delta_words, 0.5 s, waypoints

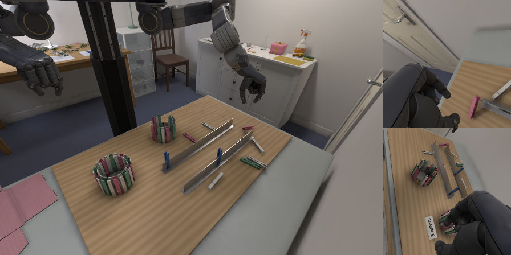R -368 223 422, 0 100 0, 100 0 6, 14, tips 15 26 124, 15 68 125, 7 44 74, -10 41 66, -21 39 59. L 227 306 568, 4 100 0, -99 4 -11, 15, tips 15 -26 124, 15 -68 125, 6 -43 75, -10 -40 66, -22 -39 59. Base. Camera 473, 3 61 79, 100 -4 0

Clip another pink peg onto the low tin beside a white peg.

R right 0 tipaway 0 open 1t500501500i499500500m500500500r500500499l500500500 L right 28 down 1 near 3 ccw 18 close 1t500500500i500500500m500500499r500500500l500500500 B500500500
